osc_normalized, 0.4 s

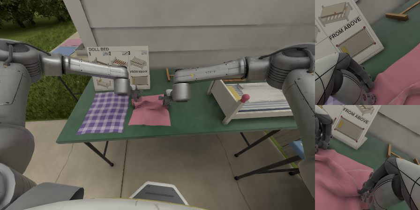R 611 8 44, 1 16 -99, 99 16 3, 0, tips 18 49 132, 25 58 135, 6 55 134, -11 51 131. L 667 214 17, 7 -7 -100, -99 -15 -6, 10, tips 16 -37 135, 25 -63 135, 6 -63 135, -11 -64 131. Base. Head 6 48. Camera 133 9 568, 66 7 -75, 11 -99 0

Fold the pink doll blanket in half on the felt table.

[-0.002, -0.002, 0.001, 0.000, 0.000, 0.000, 1.00, 0.000, 0.000, 0.000, 0.000, 0.000, 0.000, 0.000, 0.000, 0.000, 0.000, 0.000, 0.000, 0.093, 0.006, 0.003, 0.000, 0.000, 0.000, 0.84, 0.000, 0.000, 0.000, 0.000, 0.000, 0.000, 0.000, 0.000, 0.000, 0.000, 0.000, 0.000, 0.000, 0.000, 0.000, 0.000, 0.000]
